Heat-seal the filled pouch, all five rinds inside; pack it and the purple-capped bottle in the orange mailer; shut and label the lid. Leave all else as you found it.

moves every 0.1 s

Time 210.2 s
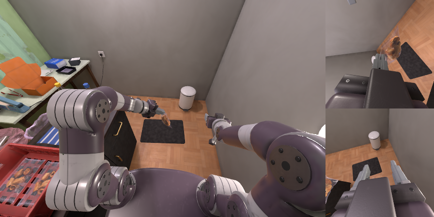C548 R571624346519557580598497479062e550537257 L501627358572562531445578472002e457544288 E505548

B509500501
B510500500
B511500500
B512500500
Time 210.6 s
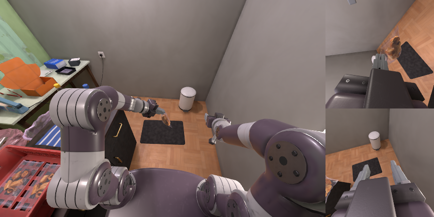C548 R572624347519558579598497479062e552537259 L502627359572562531445578472002e458544290 E505548

B512500500
B511500500
B511500500
B511500500
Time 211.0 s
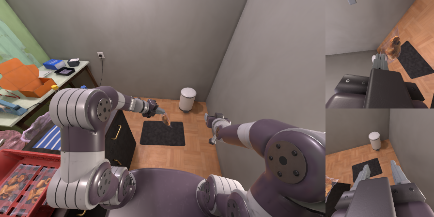C548 R572624347519558579598497479062e551537259 L502627359572562531445578472002e458544290 E505548

B511500500
B511500500
B511500500
B510500500
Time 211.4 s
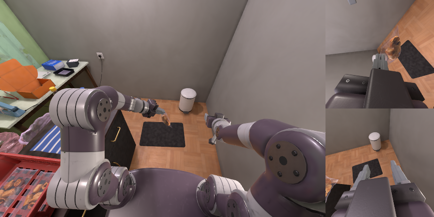C548 R572624347519558579598497479062e551537259 L502627359572562531445578472002e458544290 E505548

B509500500
B509500500
B508500500
B508500500
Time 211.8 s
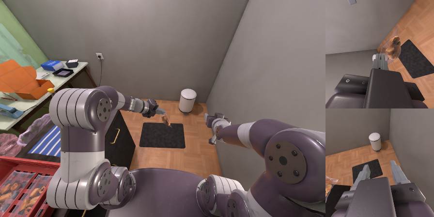C548 R572624347519558579598497479062e551537259 L502627359572562531445578472002e458544290 E505548

B507500500
B506500500
B504500500
B503500500
